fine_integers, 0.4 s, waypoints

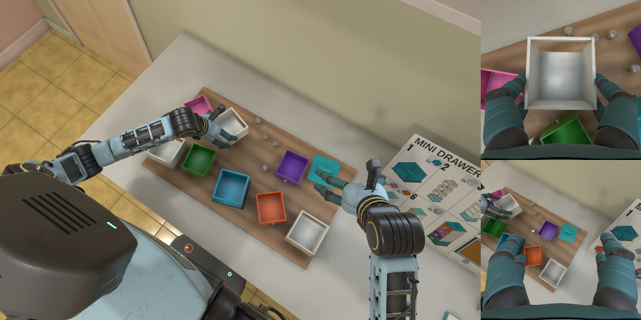R 451 -288 1190, 56 32 -77, 50 -86 0, 112, tips 19 -66 131, 19 66 131, -19 66 131, -19 -66 131. L 517 110 932, 48 -19 -85, -38 -92 -1, 89, tips 19 52 131, 19 -53 132, -19 -53 132, -19 53 132. Base. Camera 149 -185 1855, 31 19 -93, 51 -86 0
45111,-28795,118969,-26994,-7270,-9837,11170,1857,-6592,13113,1857,6576,13119,-1857,6577,13118,-1857,-6578,13118,51663,10966,93196,28800,-5724,8096,8913,1867,5236,13133,1857,-5297,13186,-1857,-5343,13158,-1857,5301,13183,0,0,0

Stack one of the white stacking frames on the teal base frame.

45127,-28809,118964,-26994,-7270,-9835,11170,1857,-6583,13116,1857,6567,13123,-1857,6567,13123,-1857,-6567,13123,52166,8249,94807,26980,-10256,7243,7389,1867,2691,13133,1857,-1203,12886,-1857,-1151,12859,-1857,1305,12983,1,1,0
